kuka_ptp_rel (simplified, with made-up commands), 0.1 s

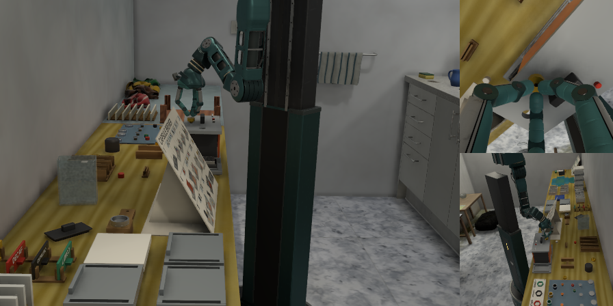R joints 108 -3 124 39 -103 121, 55 -287 199, -1 -1 -100, -83 56 0, 7, tips 0 -13 150, 10 6 149, -9 5 149. Torso joints 836. Base. Camera 1470 1144 620, -72 -63 -27, -67 75 3

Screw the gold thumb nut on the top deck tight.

PTP_REL {A1 0.15, A2 0.60, A3 -0.74, A4 1.00, A5 -1.87, A6 -2.56}
GRIP(6.9)
SET_thumb({thumb_x 0.0, thumb_y -3.2, thumb_z 2.3})
SET_index({index_x 2.9, index_y 1.9, index_z 3.2})
SET_middle({middle_x -3.6, middle_y 2.0, middle_z 3.3})
